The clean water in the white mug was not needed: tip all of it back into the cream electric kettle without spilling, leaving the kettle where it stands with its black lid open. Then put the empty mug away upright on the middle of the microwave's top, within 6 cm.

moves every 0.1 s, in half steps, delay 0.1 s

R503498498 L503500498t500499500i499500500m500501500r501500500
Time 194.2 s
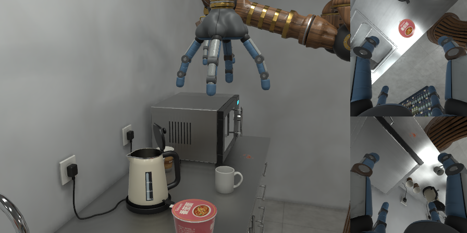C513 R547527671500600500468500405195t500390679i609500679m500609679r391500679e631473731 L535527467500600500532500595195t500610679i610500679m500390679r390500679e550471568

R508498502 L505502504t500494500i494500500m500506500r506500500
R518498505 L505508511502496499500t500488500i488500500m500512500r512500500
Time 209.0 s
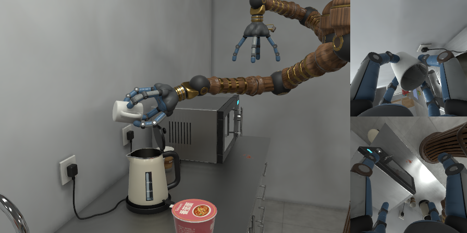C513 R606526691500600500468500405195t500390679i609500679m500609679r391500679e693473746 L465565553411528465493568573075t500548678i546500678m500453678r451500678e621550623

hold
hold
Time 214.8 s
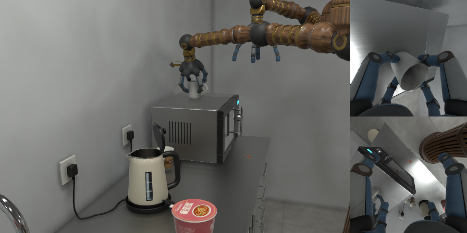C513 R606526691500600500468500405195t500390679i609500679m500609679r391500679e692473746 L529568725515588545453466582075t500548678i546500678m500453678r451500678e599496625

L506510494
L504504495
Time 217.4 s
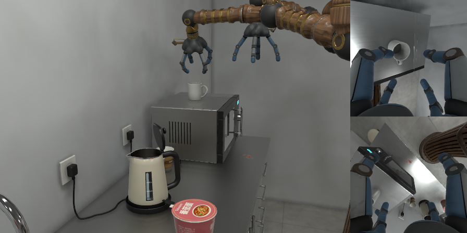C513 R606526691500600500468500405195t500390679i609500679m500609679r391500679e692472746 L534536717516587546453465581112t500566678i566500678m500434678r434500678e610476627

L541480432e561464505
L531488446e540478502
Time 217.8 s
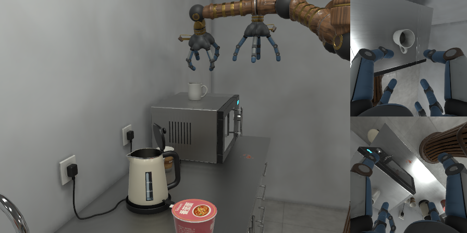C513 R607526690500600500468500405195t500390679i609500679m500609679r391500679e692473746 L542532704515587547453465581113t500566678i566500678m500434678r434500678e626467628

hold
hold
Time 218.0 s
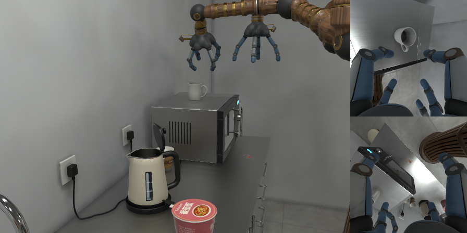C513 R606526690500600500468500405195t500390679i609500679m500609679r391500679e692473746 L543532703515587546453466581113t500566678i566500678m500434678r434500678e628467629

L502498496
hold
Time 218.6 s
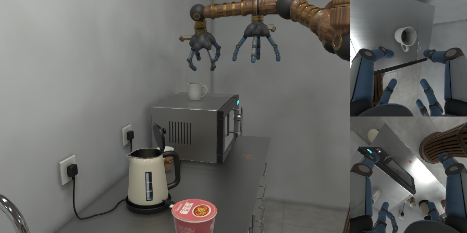C513 R607526691500600500468500405195t500390679i609500679m500609679r391500679e692473746 L543532703516588545453466582113t500566678i566500678m500434678r434500678e628468629

hold
hold
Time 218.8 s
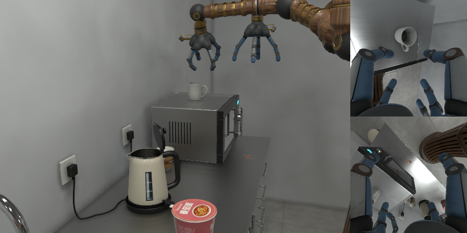C513 R606526691500600500468500405195t500390679i609500679m500609679r391500679e692473746 L543532703516588545453466582113t500566678i566500678m500434678r434500678e628468629

hold
hold
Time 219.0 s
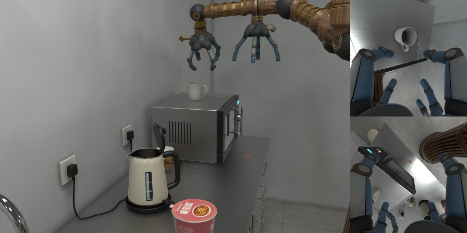C513 R606526691500600500468500405195t500390679i609500679m500609679r391500679e692473746 L543532703516588545453466582113t500566678i566500678m500434678r434500678e628468629

hold
hold
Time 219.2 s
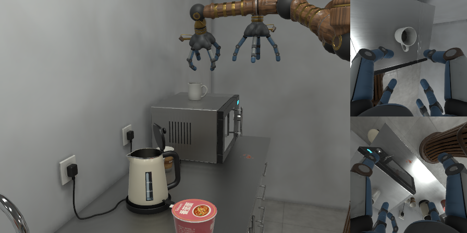C513 R607526691500600500468500405195t500390679i609500679m500609679r391500679e692473746 L543532703516588545453466582113t500566678i566500678m500434678r434500678e628468629

hold
hold
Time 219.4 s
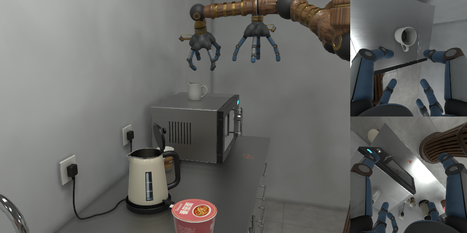C513 R607526691500600500468500405195t500390679i609500679m500609679r391500679e692473746 L543532703516588545453466582113t500566678i566500678m500434678r434500678e628468629

hold
hold
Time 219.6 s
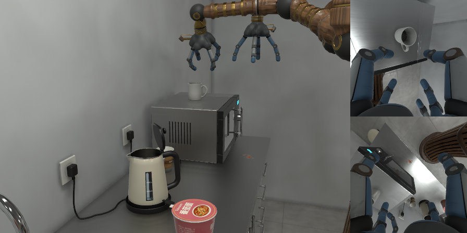C513 R606526691500600500468500405195t500390679i609500679m500609679r391500679e692473746 L543532703516588545453466582113t500566678i566500678m500434678r434500678e628468629

hold
hold
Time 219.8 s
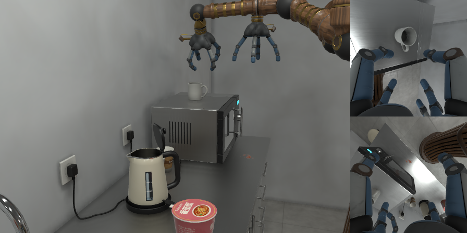C513 R606526691500600500468500405195t500390679i609500679m500609679r391500679e692473746 L543532703516588545453466582113t500566678i566500678m500434678r434500678e628468629

hold
hold
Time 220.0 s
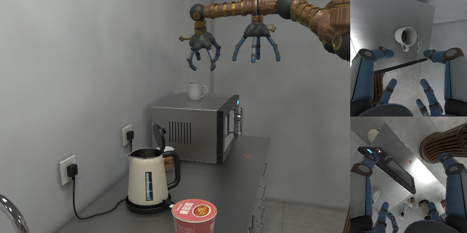C513 R607526691500600500468500405195t500390679i609500679m500609679r391500679e692473746 L543532703516588545453466582113t500566678i566500678m500434678r434500678e628468629

hold
hold
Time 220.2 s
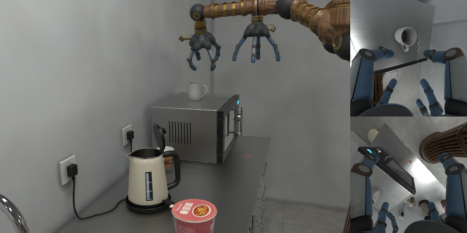C513 R607526691500600500468500405195t500390679i609500679m500609679r391500679e692473746 L543532703516588545453466582113t500566678i566500678m500434678r434500678e628468629

done
